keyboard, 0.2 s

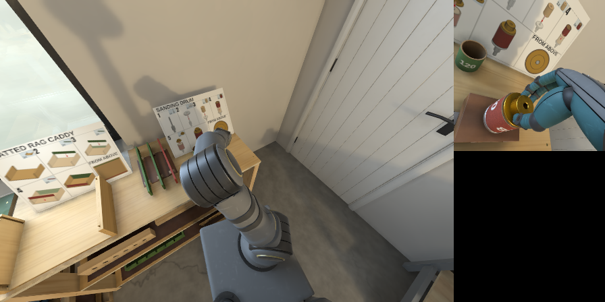R -36 587 503, 0 100 0, -3 0 100, 25, tips 13 20 104, 21 58 105, 6 58 105. Base. Camera 727, 0 77 64, 100 0 0

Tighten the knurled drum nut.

> z3 thumb -2 -13 2 index 1 8 2 middle 0 6 1
